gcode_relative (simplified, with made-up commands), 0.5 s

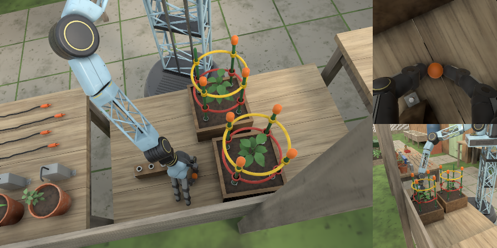R 684 354 25, -1 43 -90, 100 2 0, 24, tips 0 -24 176, 30 125 157, 0 23 178, -30 121 161. Base. Camera 903 534 1158, -36 -24 -90, -35 93 -11

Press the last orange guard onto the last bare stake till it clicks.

G91 G1 X0.0 Y0.0 Z0.0 A0.0 B0.0 C0.0 S3.7
M100 (thumb) 0.0 24.4 -11.5
M100 (index) 0.0 -7.2 6.0
M100 (middle) 0.0 -37.3 -19.9
M100 (ring) 0.0 -9.6 8.3
